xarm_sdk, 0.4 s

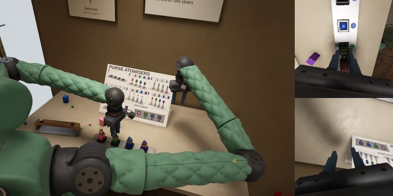R 529 -665 1032, 0 0 -100, 0 100 0, 40. L 424 -327 933, 0 0 -100, -78 63 0, 25. Base. Camera -342 -317 1638, 82 -17 -54, -16 -99 6
right.set_servo_cartesian([528.8, -664.6, 1032.5, 179.9, 0.1, 179.9])
right.set_gripper_position(311)
left.set_servo_cartesian([423.8, -326.8, 932.8, 179.7, 0.0, -128.8])
left.set_gripper_position(194)
base.move(0.0, 0.0, 0.0)

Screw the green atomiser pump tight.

right.set_servo_cartesian([528.7, -664.6, 1032.4, 179.9, 0.1, 180.0])
left.set_servo_cartesian([424.3, -326.4, 933.1, 179.9, -0.2, -80.9])
